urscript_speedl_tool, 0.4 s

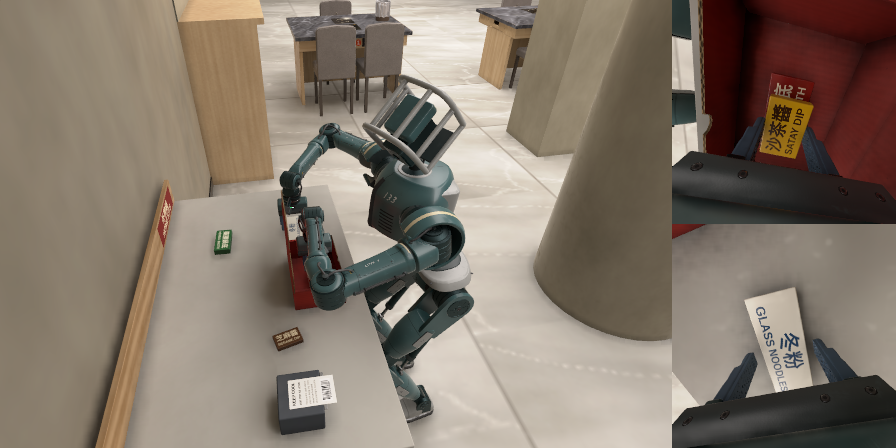R -170 1004 1307, 1 100 0, -99 1 -12, 78. L -79 975 1046, 0 100 1, -98 0 -19, 51. Base. Camera 1810, 0 61 80, 100 1 0

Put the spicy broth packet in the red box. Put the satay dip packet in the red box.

speedl(in_tool([0.000, 0.000, 0.018, 0.00, 0.00, 0.00]), a=5) # right
rq_move(75) # right
speedl(in_tool([0.000, -0.001, 0.020, 0.00, 0.00, 0.00]), a=5) # left
rq_move(146) # left
set_base([0.000, 0.000, 0.000])
